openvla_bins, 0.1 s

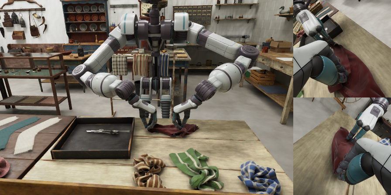R 8 159 1132, 2 93 37, 99 2 -11, 0, tips 18 50 153, 30 64 155, 6 64 154. L 196 160 1121, 2 94 35, 99 2 -11, 0, tips 21 -50 154, 31 -60 154, 6 -62 155. Base. Camera 1402, -2 -93 -36

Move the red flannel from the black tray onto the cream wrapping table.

128 128 128 128 128 128 0 128 128 128 128 128 128 128 128 128 129 123 125 128 128 128 0 128 128 128 128 128 128 128 128 128 128 128 128
